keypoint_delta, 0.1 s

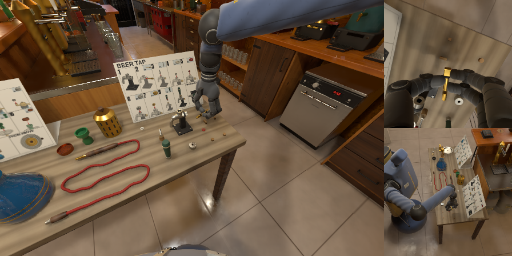R 61 450 545, -2 100 -1, 70 0 -71, 4, tips 0 -17 158, 15 12 160, -15 8 159. Head 2 45. Camera 538, 0 71 71, 100 0 0

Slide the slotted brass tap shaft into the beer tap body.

R486501531505501498494501500t500512493i500489495m500490495
